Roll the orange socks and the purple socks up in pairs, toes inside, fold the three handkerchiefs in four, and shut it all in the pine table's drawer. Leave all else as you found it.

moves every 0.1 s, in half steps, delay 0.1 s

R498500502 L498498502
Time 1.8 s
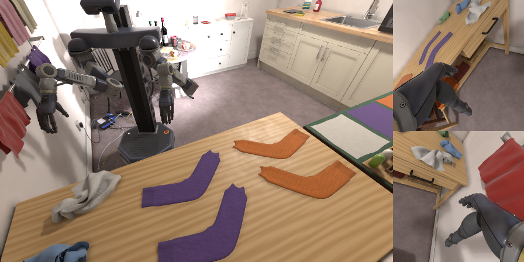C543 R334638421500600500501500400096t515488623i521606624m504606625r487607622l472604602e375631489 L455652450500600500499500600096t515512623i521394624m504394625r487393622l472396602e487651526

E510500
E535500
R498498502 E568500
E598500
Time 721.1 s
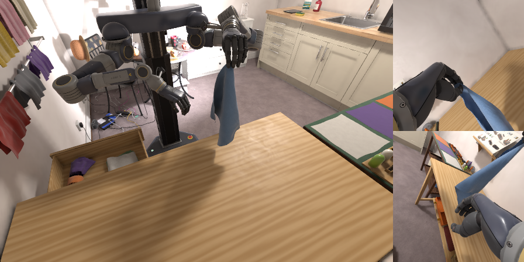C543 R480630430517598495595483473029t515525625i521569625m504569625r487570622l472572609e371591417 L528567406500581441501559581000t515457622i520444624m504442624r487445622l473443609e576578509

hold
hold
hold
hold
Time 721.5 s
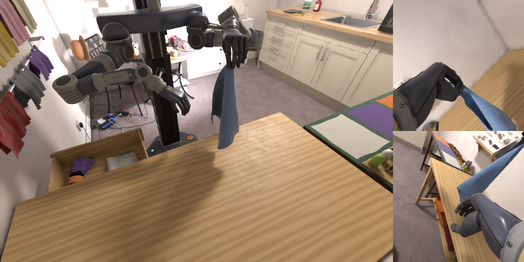C543 R480630429517598495595483473029t515525625i521569625m504569625r487570622l472572609e371591417 L528567405499581441501559581000t515457622i520444624m504442624r487446622l472444609e576578509

hold
hold
hold
hold
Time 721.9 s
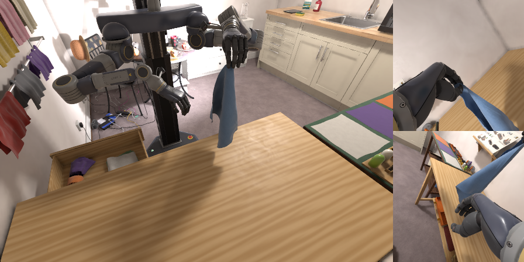C543 R480630429517598495595483473029t515525625i521569625m504569625r487570622l472572609e371591417 L528567405500581441501559581000t515457622i520444624m504442624r487446622l472444609e576578509

hold
hold
hold
hold
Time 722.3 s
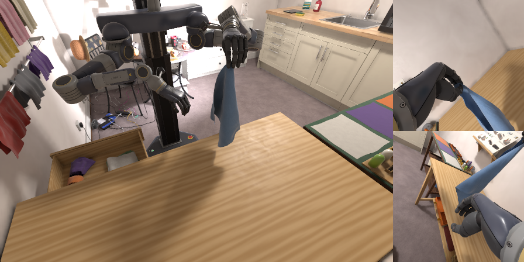C543 R480630430517598495595483473029t515525625i521569625m504569625r487570622l472572609e371591417 L528567406500581441501559581000t515457622i520444624m504442624r487446622l472444609e576578509

hold
hold
hold
hold
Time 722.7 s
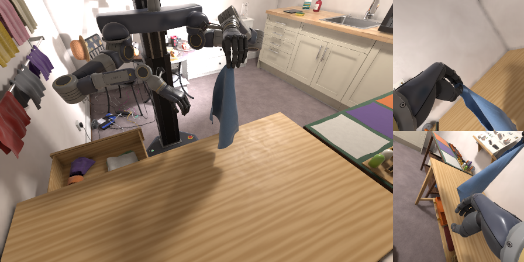C543 R480630429517598495595483473029t515525625i521569625m504569625r487570622l472572609e371591417 L528567406500581441501559581000t515457622i520444624m504442624r487446622l472444609e576578509

hold
hold
hold
hold
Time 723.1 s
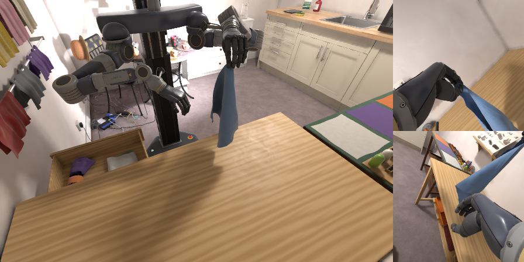C543 R480630429517598495595483473029t515525625i521569625m504569625r487570622l472572609e371591417 L528567406500581441501559581000t515457622i520444624m504442624r487446622l472444609e576578509

hold
hold
hold
hold
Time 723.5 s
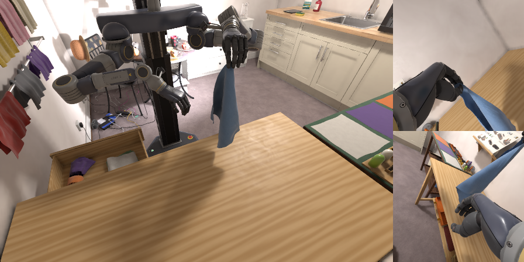C543 R480630429517598495595483473029t515525625i521569625m504569625r487570622l472572609e371591417 L528567406500581441501559581000t515457622i520444624m504442624r487446622l472444609e576578509

hold
hold
hold
hold
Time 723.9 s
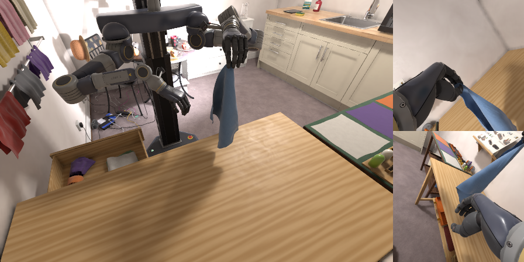C543 R480630429517598495595483473029t515525625i521569625m504569625r487570622l472572609e371591417 L528567406500581441501559581000t515457622i520444624m504442624r487446622l472444609e576578509

hold
hold
hold
hold
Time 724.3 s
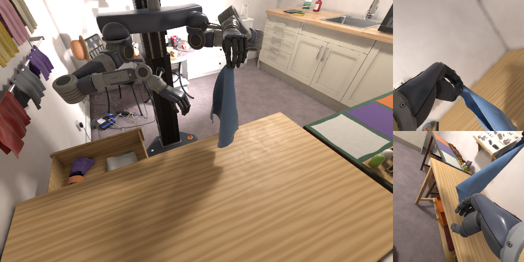C543 R480630429517598495595483473029t515525625i521569625m504569625r487570622l472572609e371591417 L528567406500581441501559581000t515457622i520444624m504442624r487446622l472444609e576578509

hold
hold
hold
hold
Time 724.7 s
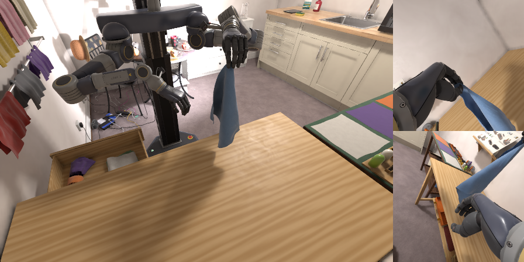C543 R480630429517598495595483473029t515525625i521569625m504569625r487570622l472572609e371591417 L528567406500581441501559581000t515457622i520444624m504442624r487446622l472444609e576578509

hold
L497498501503494508500
L496498500506488516500
L495498497505488518500
L495498497505488518500
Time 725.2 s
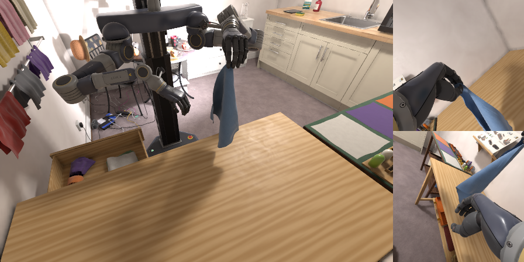C543 R480630430517598495595483473029t515525625i521569625m504569625r487570622l472572609e371591417 L528567405497582443494557582000t515457622i520444624m504442624r487446622l472444609e575577507

L496498498507486517500
L496498498507486517500
L496498498507488519500
L494498499505488518500
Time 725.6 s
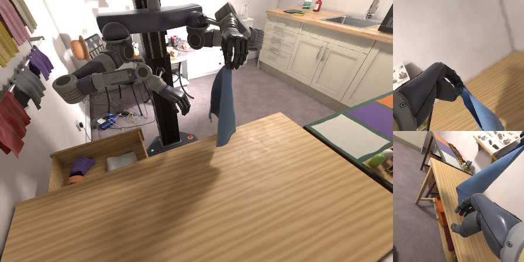C543 R480630429517598495595483473029t515525625i521569625m504569625r487570622l472572609e371591417 L527567405492584447478551583000t515457622i520444624m504442624r487446622l472444609e574575504

L496498500505486518500
L496498498507486519500
L495498497507488519500
L496498498507488517500e495490487
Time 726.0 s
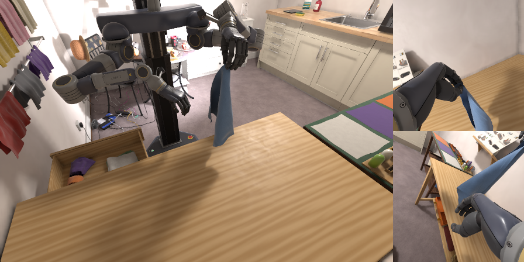C543 R480630429517598495595483473029t515525625i521569625m504569625r487570622l472572609e371591417 L526567404484585449463543583000t515457622i520444624m504442624r487446622l472444609e573574500

L496498498507486517500
L496500500505486518500
L496500500505488518500
L496500498507488519500
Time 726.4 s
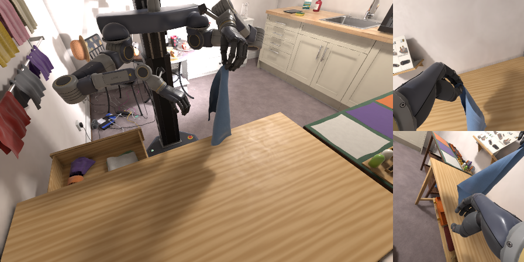C543 R480630429517598496595483473029t515525625i521569625m504569625r487570622l472572609e371591417 L525567403478585452450533580000t515457622i520444624m504442624r487446622l472444609e572572497

L496498498507486517500
L496498498506486516500
L494498499505488518500e494494488
L496498500507488519500
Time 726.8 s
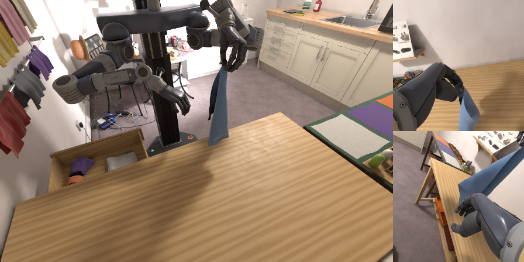C543 R480630429517598495595483473029t515525625i521569625m504569625r487570622l472572609e371591417 L524567402471584453438521576000t515457622i520444624m504442624r487446622l472444609e570571494

L496498500507488519500
L496500498507486519500
L496500498507486519500
L496500500506488516500
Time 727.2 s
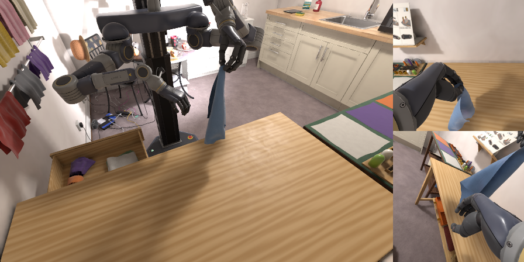C543 R480630429517598495595483473029t515525625i521569625m504569625r487570622l472572609e371591417 L523567402464581454429508570000t515457622i520444624m504442624r487446622l472444609e569571491

L496500500506488516500
L496498498507486519500
L496498498507486519500
L496500500506488516500
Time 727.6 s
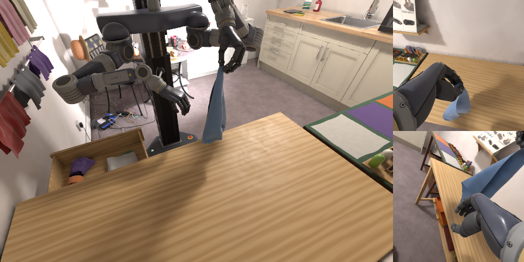C543 R480630429517598495595483473029t515525625i521569625m504569625r487570622l472572609e371591417 L522567401458578454422494563000t515457622i520444624m504442624r487446622l472444609e567570488

L496500503504494511500e500496500
hold
hold
hold
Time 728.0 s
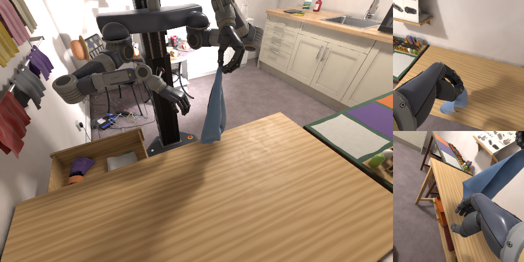C543 R480630429517598495595482473029t515525625i521569625m504569625r487570622l472572609e371591417 L522567401454576454420486558000t515457622i520444624m504442624r487446622l472444609e567569488

hold
hold
hold
hold
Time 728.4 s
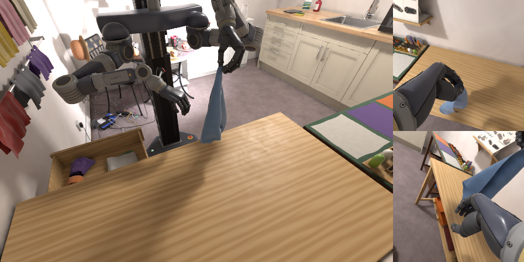C543 R480630429517598495595483473029t515525625i521569625m504569625r487570622l472572609e371591417 L522567401454576454420486558000t515457622i520444624m504442624r487446622l472444609e567569488

hold
hold
hold
hold
